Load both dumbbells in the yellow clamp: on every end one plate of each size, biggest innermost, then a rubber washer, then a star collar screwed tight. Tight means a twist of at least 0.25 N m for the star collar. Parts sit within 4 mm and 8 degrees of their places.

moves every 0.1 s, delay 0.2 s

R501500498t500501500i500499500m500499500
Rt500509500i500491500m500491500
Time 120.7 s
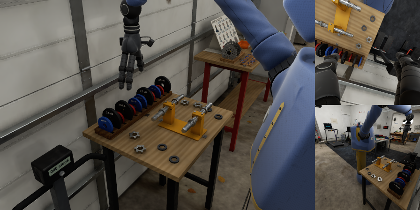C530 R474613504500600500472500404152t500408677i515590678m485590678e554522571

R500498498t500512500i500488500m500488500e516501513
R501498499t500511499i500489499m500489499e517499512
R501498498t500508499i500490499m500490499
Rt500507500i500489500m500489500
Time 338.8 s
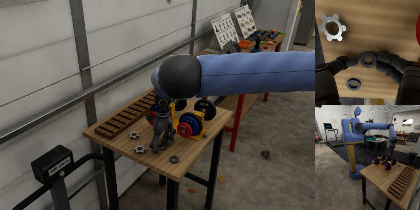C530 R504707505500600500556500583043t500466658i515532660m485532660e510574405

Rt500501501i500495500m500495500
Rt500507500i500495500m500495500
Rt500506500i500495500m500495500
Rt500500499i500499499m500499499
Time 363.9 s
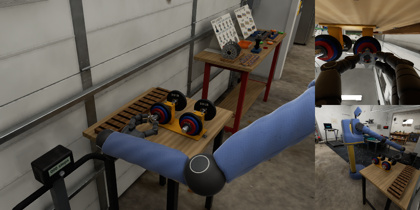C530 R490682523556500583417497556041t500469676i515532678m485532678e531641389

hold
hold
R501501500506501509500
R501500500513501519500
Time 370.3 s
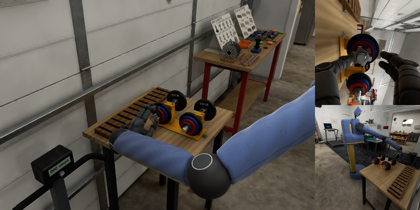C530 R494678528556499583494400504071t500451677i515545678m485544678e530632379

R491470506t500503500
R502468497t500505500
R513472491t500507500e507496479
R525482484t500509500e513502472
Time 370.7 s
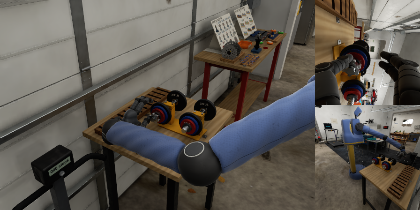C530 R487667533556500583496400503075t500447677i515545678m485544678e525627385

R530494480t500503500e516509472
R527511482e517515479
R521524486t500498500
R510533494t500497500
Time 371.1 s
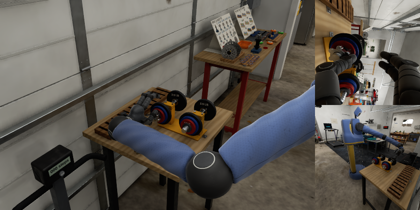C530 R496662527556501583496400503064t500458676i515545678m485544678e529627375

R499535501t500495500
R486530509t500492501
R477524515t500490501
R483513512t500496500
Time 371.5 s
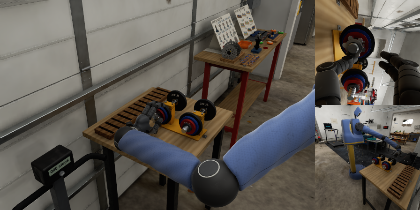C530 R499675526556500583494400504067t500455676i515545678m485544678e531632376

R494504504
hold
Rt500502500
Rt500503500
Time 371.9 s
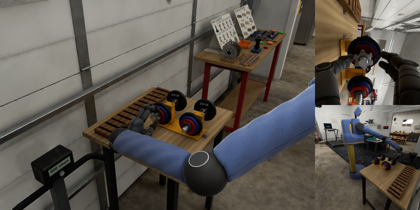C530 R494679529556500583494400504071t500451676i515545678m485544678e529632381

Rt500504500
R499502500t500500501i500491500m500491500
R499502499t500502500i500498500m500498500
R499503499t500509499i500494499m500494499
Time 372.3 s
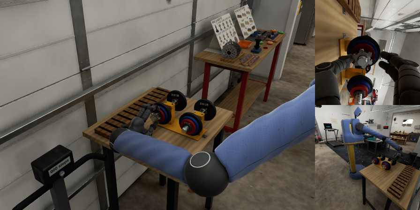C530 R495678529556500583495400504070t500451677i515544678m485544678e529632381

R500505498t500518497i500491498m500491498
R500506498t500522496i500486497m500486497
R499506498t500518496
R499504498503500504500t500516496i500489498m500489498
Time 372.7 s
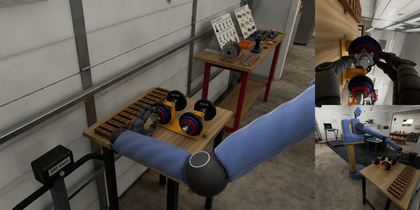C530 R495680529556500583495400504048t500462675i515533677m485532677e529632381

R500502498507500512500t500518495i500487497m500487497
R500502498513500521500m500486497
R500501498519500530500t500518495i500485497m500484497
R500502498523500536500t500518495
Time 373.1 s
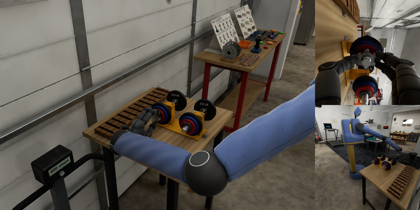C530 R495681529556500583510401493042t500466675i515530676m485530676e528631381

R500502498526500539500
R500502499526500540500
R500502499526499540500
R500502499526499540500
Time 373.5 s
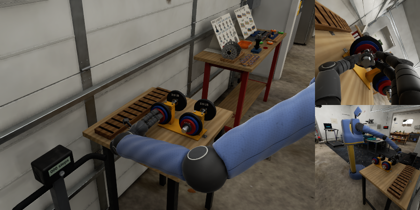C530 R495681529557500582557428460041t500467675i515530677m485530677e527626380

R500502499527499540500
R500502499526499540500
R500502499525499538500
R499502499521500532500
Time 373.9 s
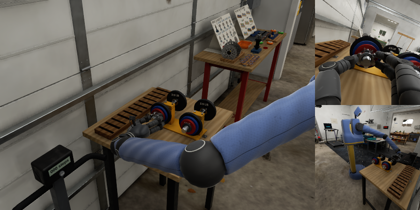C530 R496682529556500583582489444041t500467675i515530677m485530677e525621380

R499502499516500524500
R500501499511499517500
R500499499508499512500
R500498498506500508500
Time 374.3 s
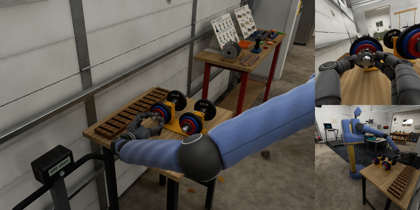C530 R496682529556500583578531446041t500466675i515530677m485530677e523619381

hold
hold
hold
R500498498503500505500
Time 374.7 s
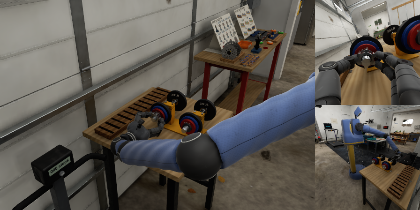C530 R496682529556500583576540448041t500466675i515530677m485530677e523618381

R500498498505500507500
R501498498505500506500
R501498498
hold
hold
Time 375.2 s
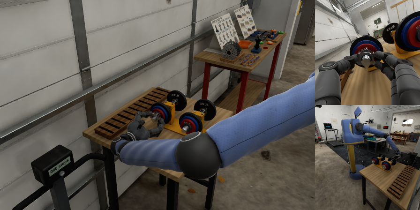C530 R495682529556500583573546450041t500466675i515529677m485529677e523617382

R500498497t500509498i500493498m500492498
R499499496t500501500i500500501m500499500
Rt500499500i500502500m500502500
R498499495t500498500i500503500m500503500
R493499488t500497500i500504500m500504500
R488501480499500501500t500501500i500500499m500499500
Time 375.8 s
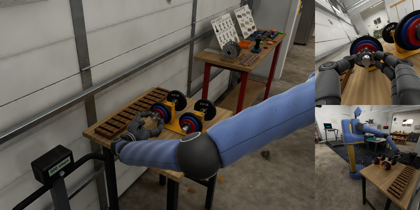C530 R495682529556500583573547450045t500463676i515531678m485531678e523617382

R485503476490499503500t500496500i500506500m500506500
R486504476480499505500t500497500i500506500m500506500e486436495
R488503477473498506500i500506501e485422498
R490504479469497507500m500503500e487421503
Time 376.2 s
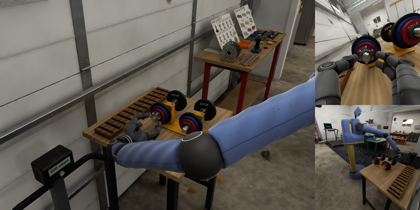C530 R491683522556505583572546449049t500462676i515533677m485534678e522613379

R491503480467497508500e487419512
R492503482467496509500i500501500
R492503483468494510500
R492503484468493511500
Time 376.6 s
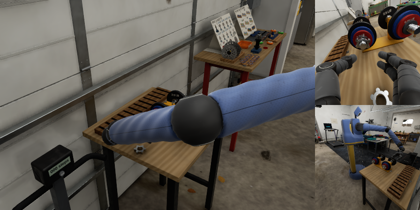C530 R487685514550543575571529436058t500459676i515539678m485539678e518584379

R493503484469492511500
R493503485470492511500
R493504485470491512500
R493505487471490513500
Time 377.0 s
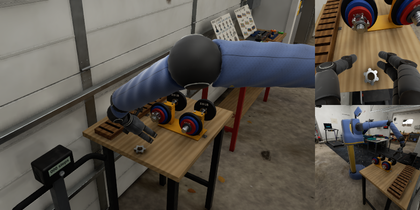C530 R483687506532581549576509435058t500459676i515540678m485539678e516548395

R495507488472489515500
R496509490474490515500
R497511494480492511500e501480568
R499513499487495507500
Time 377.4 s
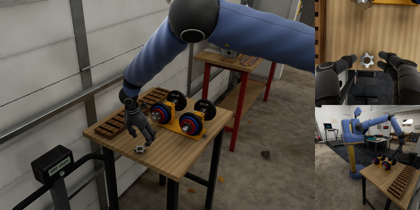C530 R480690500509598515584501445058t500459676i515540678m485539678e517531417

R500510500
R500506500
hold
hold
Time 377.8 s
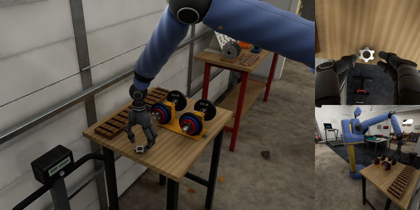C530 R479694498500600500587500451058t500459676i515540678m485539678e516530428

hold
hold
R499510500
R499518499500499500500
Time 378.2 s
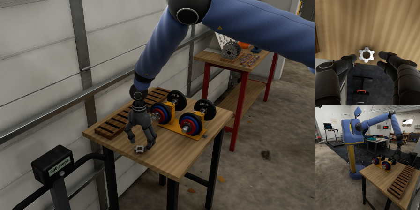C530 R479695499500600500587500450058t500459676i515540678m485539678e516530429

R500520499
R500515500t500504500i500496500m500496500
R500509500i500495500m500495500
R500505499t500504500i500495500
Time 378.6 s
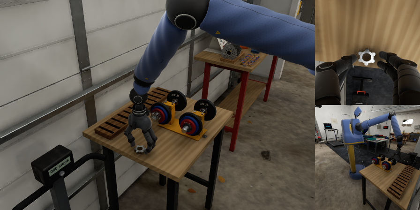C530 R479701499500600500587500451058t500459676i515540678m485539678e515536430

R500502498t500504500i500495500m500495500
Rt500504500i500495500m500495500
Rt500499500i500495500m500495500
Ri500495500m500500501
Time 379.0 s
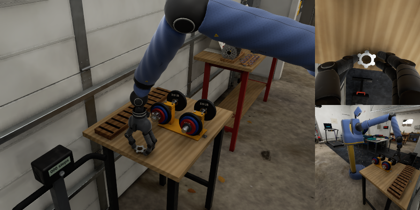C530 R479702499500600500587500451049t500463676i515535678m485535678e514536430

Ri500495500
Ri500495500m500501500
Rt500508499i500495499m500494499
Rt500516496i500490497m500488497
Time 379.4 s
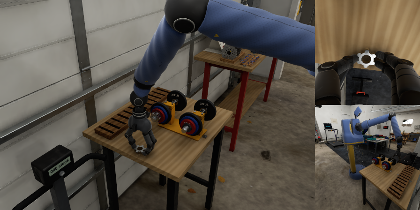C530 R479702499500600500587499451047t500462676i515531678m485533678e514536430

R499501499t500523494i500484495m500483495
R499496499t500520494
R500490499501499500500t500521494i500482495m500483495
R501485498503494498500
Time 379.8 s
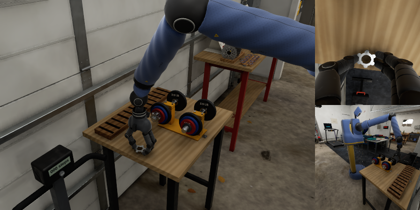C530 R479702499500600500587499451041t500466676i515530678m485530678e515536430

R502483497506487495500
R504481495511475490500
R507480494515466484500e501523434
R511483493516460478500e504535423
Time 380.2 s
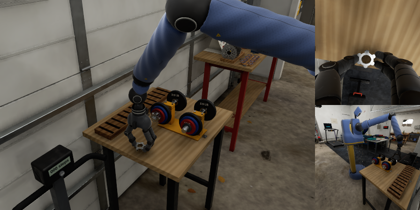C530 R480696499505600506593498463041t500466676i515529678m485530678e515536417

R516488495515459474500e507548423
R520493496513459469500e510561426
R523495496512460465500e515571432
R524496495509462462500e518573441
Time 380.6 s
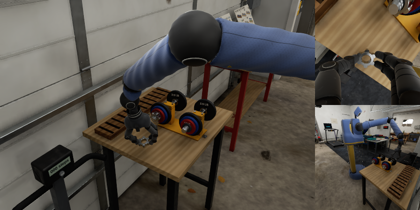C530 R486689497524591534594470515041t500466676i515529678m485530678e518555384

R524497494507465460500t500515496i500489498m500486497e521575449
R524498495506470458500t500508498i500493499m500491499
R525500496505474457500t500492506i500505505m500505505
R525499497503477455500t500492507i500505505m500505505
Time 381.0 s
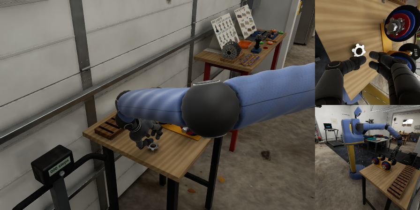C530 R496686496542568560547427550001t500488670i515511673m485512673e527585360

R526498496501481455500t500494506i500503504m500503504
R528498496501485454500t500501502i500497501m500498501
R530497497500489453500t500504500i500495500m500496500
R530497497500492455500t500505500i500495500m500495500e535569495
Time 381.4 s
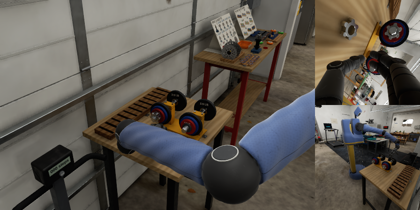C530 R507684495553537577479418553010t500482677i515515678m485515678e539616350

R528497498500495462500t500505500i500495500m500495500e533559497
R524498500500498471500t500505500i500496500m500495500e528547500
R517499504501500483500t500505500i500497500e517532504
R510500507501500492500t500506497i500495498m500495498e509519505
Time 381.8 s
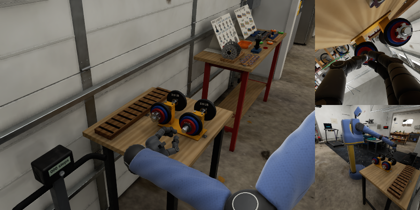C530 R519682494556506583433445550000t500487677i515509678m485510678e553639348

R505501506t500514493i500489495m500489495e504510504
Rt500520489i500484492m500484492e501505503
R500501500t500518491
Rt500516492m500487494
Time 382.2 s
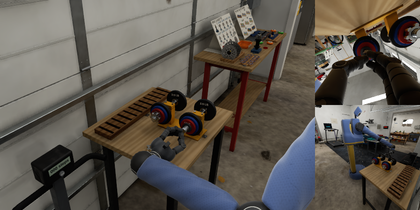C530 R523681497556500583427453549000t500493675i515505677m485505677e555643349

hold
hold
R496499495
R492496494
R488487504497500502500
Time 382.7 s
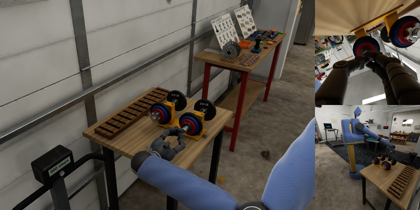C530 R523681497556500583427453549000t500495674i515504676m485504676e555643349

R486478519494500504500t500515492i500487494m500488494
R482468535490501507500t500503497i500499498m500499498
R479463546486500509500t500482501i500517501m500517501
R477462554483500511500t500466502i500534502m500534502
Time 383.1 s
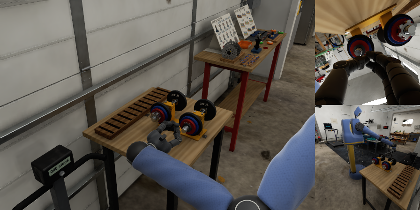C530 R517673504556509582430453553000t500494674i515504677m485504676e548638353

R478466557481499513500e450452542
R480471560480500514500t500479501i500522501m500522501e448443552
R482478560479499514500e449438561
R485487559480499513500
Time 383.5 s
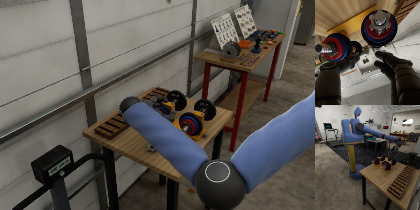C530 R508659528552539575438457566052t500462676i515536679m485536678e529618370

R487494556481499513500
R489500554481499513500
R492504551482499513500
R495508549482499512500e481450584
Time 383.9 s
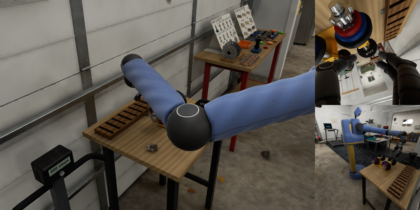C530 R502656552543567561445466576058t500459676i515540679m485540678e513595397

R497511547483499512500
R499515546484499512500
R499518544484499512500
R500519543485500511500
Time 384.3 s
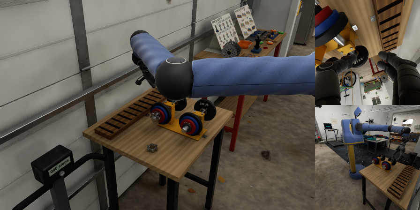C530 R501661572530585543449476583059t500459676i515540678m485540678e508578428

R502520543486500510500
R504521541486499510500
R505522540487499510500
R506522537488500509500
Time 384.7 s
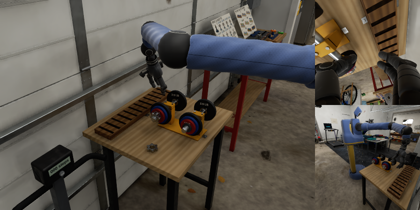C530 R502669590518595524452487587059t500459676i515540678m485540678e513569462

R505523536489500508500
R506523536490500508500
R507524534491500508500
R507522529492500507500
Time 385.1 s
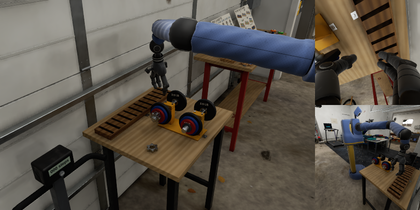C530 R504679606507599508453496588059t500458676i515540678m485540678e524567492

R504519518495500505500
R502513507497500503500
R499507499
R500503498
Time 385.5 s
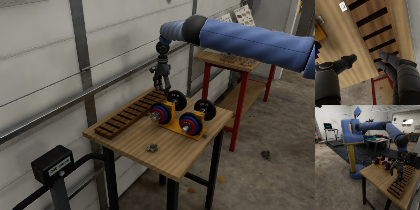C530 R506686614501600500453500588059t500459676i515540678m485540678e534570509

hold
hold
R500501498
hold
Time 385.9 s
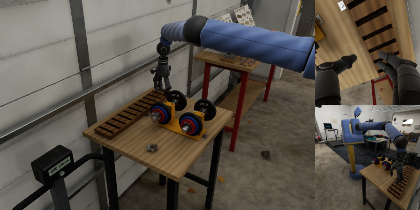C530 R506687615500600499453500588059t500459676i515540678m485540678e535570511

hold
hold
hold
hold
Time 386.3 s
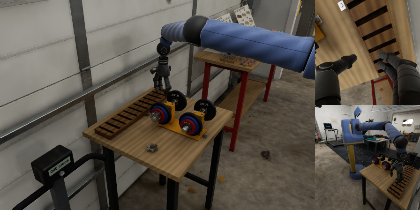C530 R506687615500600499453500588059t500458676i515540678m485540678e535570511

hold
R499500497
hold
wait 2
R496497489e505498508
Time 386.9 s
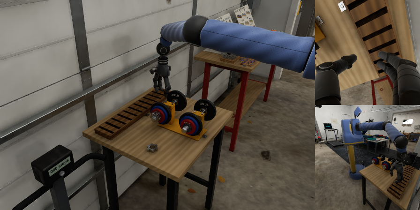C530 R506687614500600499453500588059t500459676i515540678m485540678e535570511

R491494478500499500500e498495497
R482492462e488493481
R476493452501499499500e484493472
R470492444501498499500e482491466
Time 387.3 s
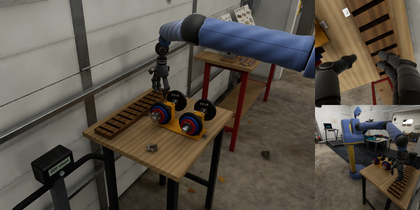C530 R502686607500600499452500588059t500459676i515540678m485540678e530567503

R469492442500498499500e483494464
R469492441e485494465
R469494441500498500500e487494466
R469494440500498500500e489491466
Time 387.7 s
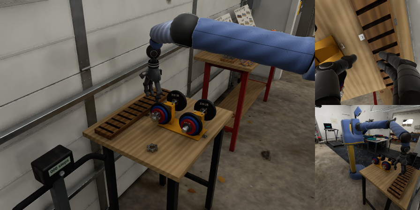C530 R490682584500600500450500587059t500459676i515540678m485540678e519563481

R470495438500497499500
R476498437
R483501435500498500500
R496506435499498500500
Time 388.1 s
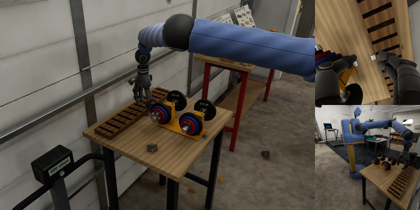C530 R478680559500600501447500585059t500459676i515540678m485540678e513560459

R508510435499497499500e495499453
R519513438e497500452
R523514439500498500500e499501451
R525515440500498500500e501503454
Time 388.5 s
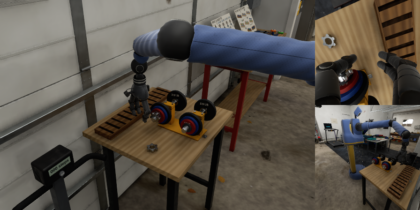C530 R478683536500600500445500583059t500458676i515540678m485540678e510559439

R525516442500498499500e503503456
R522515450
R518513460
R511511475
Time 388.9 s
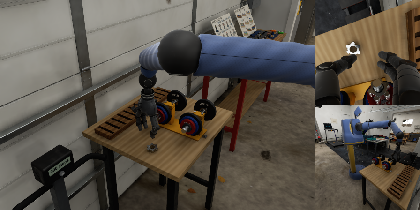C530 R489690509499600501443499582059t500458676i515540678m485540678e511561409

R505511487
R501508496
R500505498
hold
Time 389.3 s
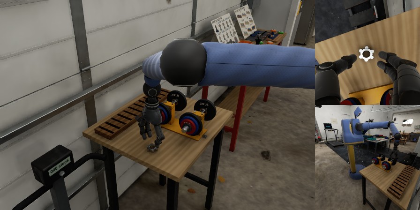C530 R492693503500600500443500582059t500458676i515540678m485540678e511563404

hold
hold
R499501499
R499503499
R500510499500499500500
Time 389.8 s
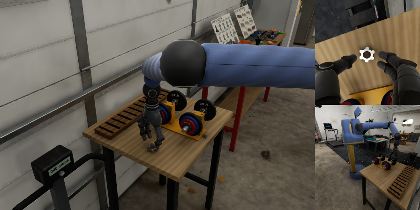C530 R492694502500600500443500582059t500458676i515540678m485540678e511563403

R500518499
R500519499
R499515498t500504500i500495500m500495500
R499509498t500505500i500494500e498501512
